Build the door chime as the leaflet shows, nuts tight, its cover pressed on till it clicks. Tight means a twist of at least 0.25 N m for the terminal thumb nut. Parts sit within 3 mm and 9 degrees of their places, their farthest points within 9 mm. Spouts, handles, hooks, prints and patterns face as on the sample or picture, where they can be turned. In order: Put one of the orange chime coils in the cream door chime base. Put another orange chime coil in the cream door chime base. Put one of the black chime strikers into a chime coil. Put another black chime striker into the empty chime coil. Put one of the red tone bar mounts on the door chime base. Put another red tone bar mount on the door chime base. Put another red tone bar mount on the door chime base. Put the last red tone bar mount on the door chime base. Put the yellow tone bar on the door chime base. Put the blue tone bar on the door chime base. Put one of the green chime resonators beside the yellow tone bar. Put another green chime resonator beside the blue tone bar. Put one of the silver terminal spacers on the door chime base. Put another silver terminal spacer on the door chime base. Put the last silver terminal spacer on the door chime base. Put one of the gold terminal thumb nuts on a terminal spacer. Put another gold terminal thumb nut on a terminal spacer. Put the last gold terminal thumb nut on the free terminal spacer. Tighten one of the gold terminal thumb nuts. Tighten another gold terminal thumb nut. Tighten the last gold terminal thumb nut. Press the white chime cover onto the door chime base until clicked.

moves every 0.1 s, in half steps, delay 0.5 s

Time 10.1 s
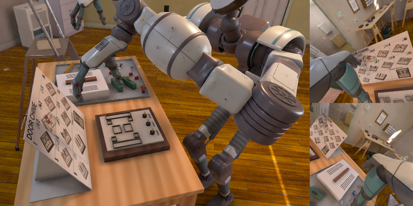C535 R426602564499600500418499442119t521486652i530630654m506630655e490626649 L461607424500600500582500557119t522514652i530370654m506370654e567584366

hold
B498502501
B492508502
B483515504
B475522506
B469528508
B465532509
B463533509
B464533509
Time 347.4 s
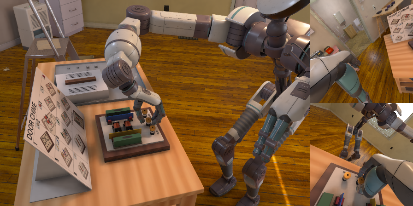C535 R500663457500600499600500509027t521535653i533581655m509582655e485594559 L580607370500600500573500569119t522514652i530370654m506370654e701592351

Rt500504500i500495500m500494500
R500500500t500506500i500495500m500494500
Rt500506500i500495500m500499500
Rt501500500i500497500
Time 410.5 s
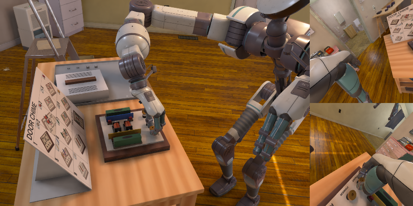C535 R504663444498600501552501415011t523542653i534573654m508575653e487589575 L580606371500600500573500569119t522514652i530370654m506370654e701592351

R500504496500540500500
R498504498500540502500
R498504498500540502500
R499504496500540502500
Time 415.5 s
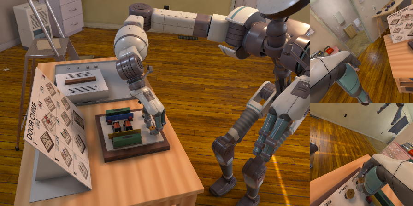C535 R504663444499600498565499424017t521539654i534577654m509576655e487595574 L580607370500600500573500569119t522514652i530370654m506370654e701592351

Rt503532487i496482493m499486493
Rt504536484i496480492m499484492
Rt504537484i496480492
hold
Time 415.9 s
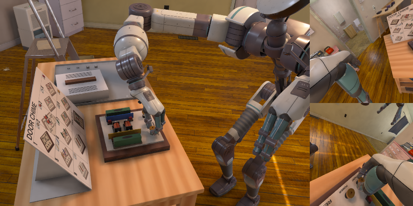C535 R504663444499600498565499424012t522542653i534574655m508575654e487595574 L580607370500600500573500569119t522514652i530370654m506370654e701592351

R500502498502512500500
R502504498504532500500
R504506499502544500500
R502506500500548500500
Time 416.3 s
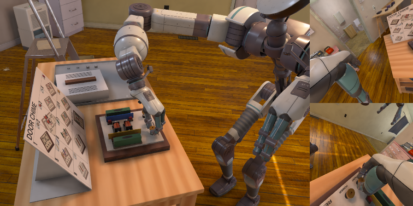C535 R504663444499600498565499424011t521542653i534574655m509575654e487595574 L580607370500600500573500569119t522514652i530370654m506370654e701592351

R502504500500546500500e507480523
R500506498500544500500t510537484i496483493m498482492
R500506498500542500500
R500504498500540500500
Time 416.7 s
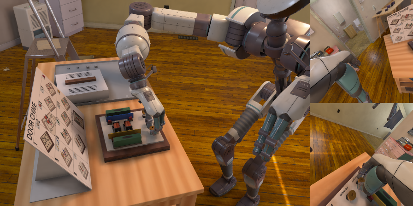C535 R504663444499600500553500415011t519542653i535573654m509575654e487594575 L580606370500600500573500569119t522514652i530370654m506370654e701592351

R500504498500540500500e503484506
R500504498500542500500t512537484
R502504498500542502500
R502504498502540502500
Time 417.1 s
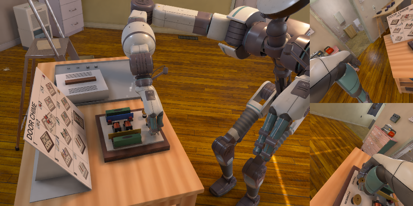C535 R504663444499600500523500403010t517542653i535571654m509575654e488590580 L580606371500600500573500569119t522514652i530370654m506370654e701592351

R500504496502540500500t514537483
R502504496500540500500e496498485
R502504498500542500500
R502504498502542500500
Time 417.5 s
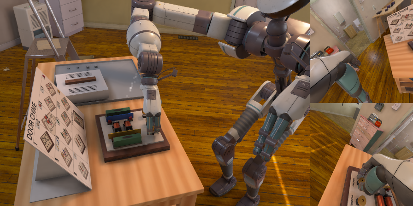C535 R505663444500600500494500400010t517542653i535571654m509575654e489587582 L580606370500600500573500569119t522514652i530370654m506370654e702591352

R500504496502532500500
Rt516537483i495483493
hold
hold
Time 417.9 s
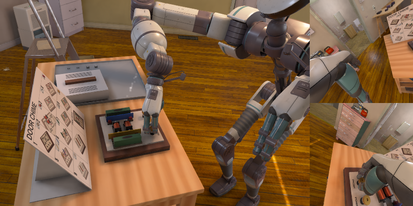C535 R505663444500600500467500406010t516543652i535571654m508576654e489587580 L580607371500600500573500569119t522514652i530370654m506370654e702592352

R500504498500502500500t517536485i496484493
R500502498t509518495i498492498m500491497
R500500498t500501500i501500500m500499500
Rt500499500m500501500
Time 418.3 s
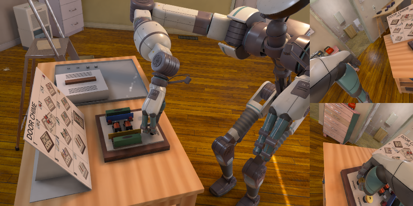C535 R505663444500600501451500413010t516543652i534571654m508576654e488588577 L580606371500600500573500569119t522514652i530370654m506370654e701592351

Ri500501500
Ri499502500m500501500
Rt502500500i499503500m500501500
R500500500t503495500i500507500m500505500
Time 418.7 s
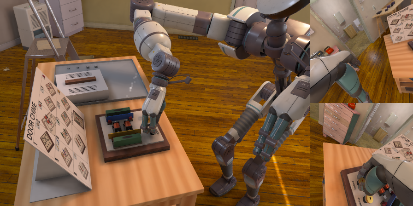C535 R505663444500600500451500413012t516542653i534571654m508576654e488588577 L580606370500600500573500569119t522514652i530370654m506370654e701592351

Rt505493500i500510500m500508500
Rt506494500
Rt504498500i500504500m501502500
R500498500500492500500i499500500m501498500
R498490502500466500500i500499500e505492523
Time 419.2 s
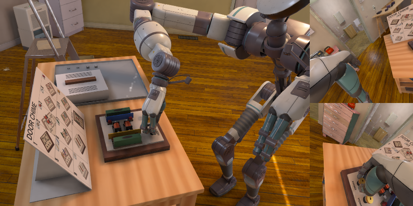C535 R505663444500600501450500413016t514539653i534573654m508578654e488588577 L580607370500600500573500569119t522514652i530370654m506370654e701592351

R496484503498444500500m500497500e510474531 Le502494498
R495486505498436500500e511474526 Le502498502
R496496503498436500500m500499500
R496498500498438500500
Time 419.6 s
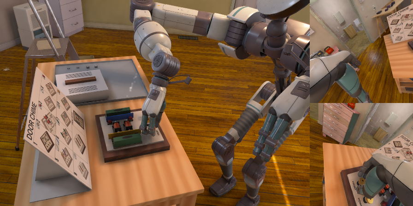C535 R505663444500600501450500413030t520533653i534583654m509585654e488588577 L580607370500600500573500569119t522514652i530370654m506370654e701592351

R498504498498438498500
R500512500500438498500
R500518500500444498500
R500510498500466498500
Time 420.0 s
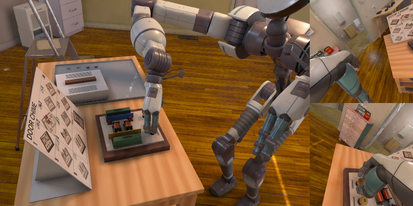C535 R505660444499600500482500402027t521534653i534582654m509582654e489584581 L580607371500600500573500569119t522514652i530370654m506370654e702591352

R500504500500488498500
R500500500500498500500
hold
Ri500499500m500498500
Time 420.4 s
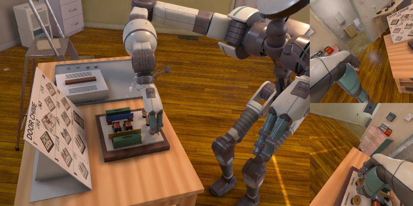C535 R504661444498600499526500404027t521534653i534582654m509581654e489587580 L580607370500600500573500569119t522514652i530370654m506370654e702591352

R500500500t501504500i500496500m500495500
hold
Ri500496500m500495500
Rt500503500i500496500m500495500
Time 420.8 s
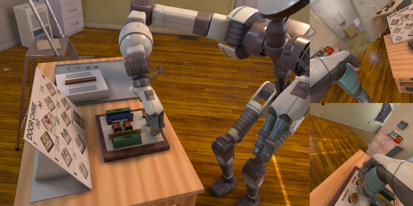C535 R504663444499600499541499409027t521534653i534582654m509581654e488590579 L580607370500600500573500569119t522514652i530370654m506370654e702591352

Ri500496500m499500500
Rt500503500i500496500
Rt500499500i499500500m500499499
Rt501512497i498494498m500492497
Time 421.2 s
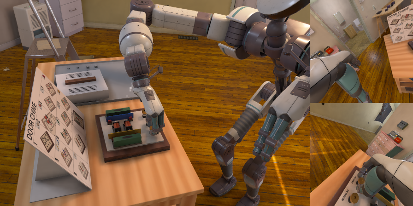C535 R504663444499600499541499409020t521537653i534578654m509577654e488590578 L580607370500600500573500569119t522514652i530370654m506370654e702591352

Rt502520493i498490496m500488495
Rt502523492i498488496m499487495
Rt502524492i498488496
Rm499487495
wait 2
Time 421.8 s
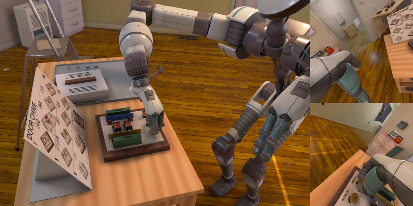C535 R504663444499600499541499409015t522540653i533575654m509575654e488590578 L580607370500600500573500569119t522514652i530370654m506370654e702591352

hold
hold
R500500502
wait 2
R500502502500508500500t503524491i498488496
R500504502500516498500t502523492
R500504502502528498500t503527490i498487495m499485493
R500504502502536500500t504530488i497485494m499483492
R502504502502540500500t505533486i497484494m499482491
R502504502500540500500t506533486e503484508
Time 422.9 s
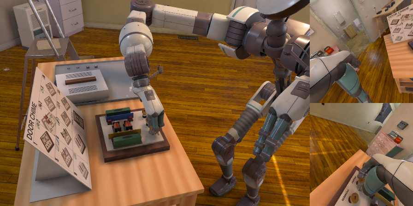C535 R504663444499600499541499409013t521541652i534574654m509574654e488590579 L580607370500600500573500569119t522514652i530370654m506370654e702591352

R500504502500540500500m499481491e501488504 Le496506500
R500502502500540500500
R500502500502542500500
R500502500502542502500t512532487m499479490e497496494
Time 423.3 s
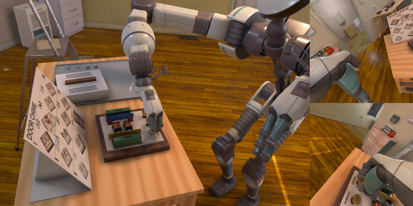C535 R504663444499600500524500403012t520541652i534573654m508574654e489589581 L580607370500600500573500569119t522514652i530370654m506370654e702591352

R500502500500542502500
R500502500500542500500
R500502502502542500500t515533487i497488495e492500481
R498502500502540500500
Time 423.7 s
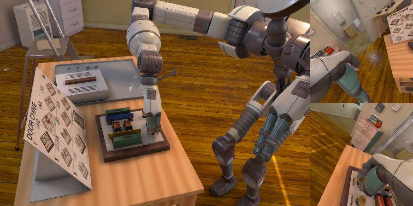C535 R505663444500600499496499400010t516543651i534571654m508576655e489586582 L580607370500600500573500569119t522514652i530370654m506370654e701592351

R498502502502526500500t517532487m498477489
hold
R498502502500504500500t519532486
hold
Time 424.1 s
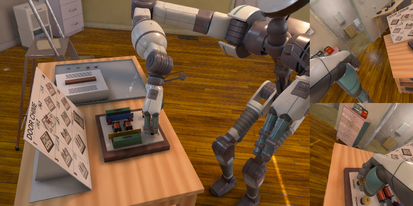C535 R505663444500600499468499405010t514543651i534570653m509576655e489587580 L580607370500600500573500569119t522514652i530370654m506370654e702592351

hold
Rt517530488m501480490
R498500500t509515496i498494498m501490496
R500498500t499500500i500499500m499500500
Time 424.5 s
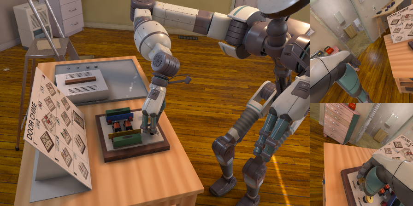C535 R505663444500600500452500412009t514543651i535570653m507575655e488587578 L580606370500600500573500569119t522514652i530370654m506370654e701592351

R500498500t499500500i499500500m499500500
R500498500t500499500m499500500
Ri499501500m500500499
Rt502499499i500502499m500501499
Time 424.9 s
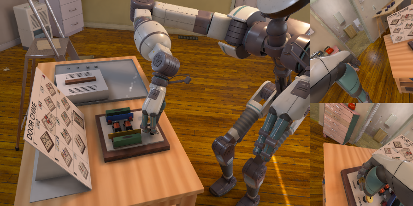C535 R505663444500600499451499413009t515544651i535571653m507575655e488587578 L580606370500600500573500569119t522514652i530370654m506370654e701592351

Rt502495500i500506500m500505499
Rt505493501i500509500m501506499
Rt506494502i499509501m502505500
Ri499505500m502501500
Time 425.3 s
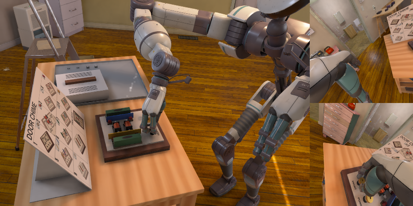C535 R505663444500600500451500413013t513541652i535572654m507577655e488587578 L580607370500600500573500569119t522514652i530370654m506370654e701592351

Rt503499501i499501501
Ri499499500m501498500
Rt501501500
Ri500499500
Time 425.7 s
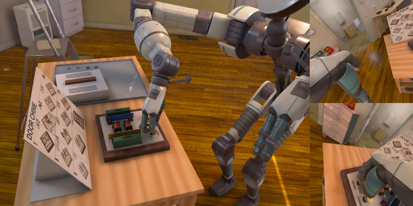C535 R505663444500600500451500413022t516537652i535578654m507581654e488587578 L580607370500600500573500569119t522514652i530370654m506370654e701592351

R500490500
R500476500500498500500
R497462510502482500500e509478521 Le502500500
R493456521502462500500e515476542
R490460529500450500500e519474555 Le500500500
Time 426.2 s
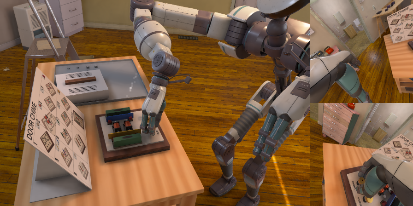C535 R505663444500600500450500413027t521534653i533582654m509581654e488587578 L580607370500600500573500569119t522514652i530370654m506370654e701592351

R488468531498444498500e519480555
R488484533498442498500e516500546
R486486531498440498500
R488490531500440498500
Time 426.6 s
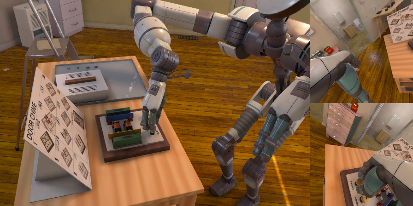C535 R505658445499600500455500411026t521534653i534581655m509581654e489584579 L580607370500600500573500569119t522514652i530370654m506370654e701592351

R488494533500438498500e498546514
R487496537500434498500e497552506
R485500538500430498500
R485504540500426498500
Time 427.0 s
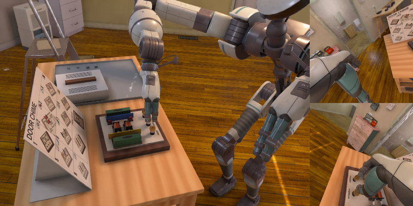C535 R502651452499600500498500400026t521534653i534581655m509581654e493581590 L580607370500600500573500569119t522514652i530370654m506370654e701593351

R485506542502420498500
R485514542502420500500e486516464
R485520540502422500500e485508458
R488528531502442498500e488508466
